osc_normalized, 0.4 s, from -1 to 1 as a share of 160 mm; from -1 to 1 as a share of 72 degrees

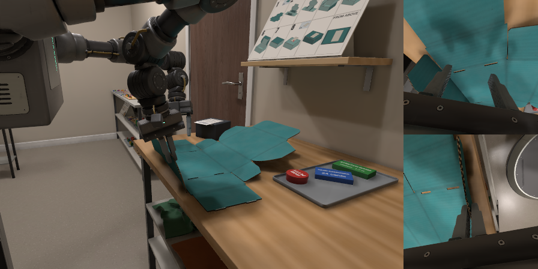R 393 -99 65, 26 0 -97, -96 4 -26, 5. L 499 131 65, -10 -36 -93, 85 -52 11, 66. Base. Camera 201 -706 297, 41 87 -26, 91 -43 0

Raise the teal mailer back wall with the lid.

[-0.011, -0.002, 0.051, 0.002, -0.003, -0.001, 0.09, -0.157, 0.173, -0.204, -0.096, 0.109, 0.346, -0.21, 0.000, 0.000, 0.000]
